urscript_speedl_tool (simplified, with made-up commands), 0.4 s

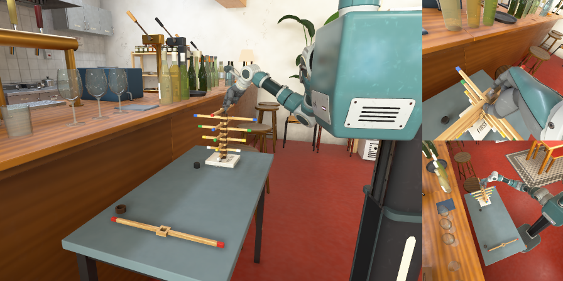R 71 196 1288, -40 92 -5, -15 -1 99, 23, tips 15 20 125, 15 71 126, 6 45 64, -10 43 57, -21 42 52. Base. Camera 1215, 0 28 96, 100 -1 0

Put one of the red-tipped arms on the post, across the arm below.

speedl(in_tool([-0.014, -0.001, 0.031, 0.00, 0.00, 0.00]), a=5)
rq_move(189)
set_thumb([-0.001, -0.027, 0.004])
set_index([-0.002, 0.023, 0.004])
set_middle([0.000, 0.000, 0.000])
set_ring([0.000, 0.000, 0.000])
set_little([0.000, 0.000, 0.000])
set_base([0.000, 0.000, 0.000])
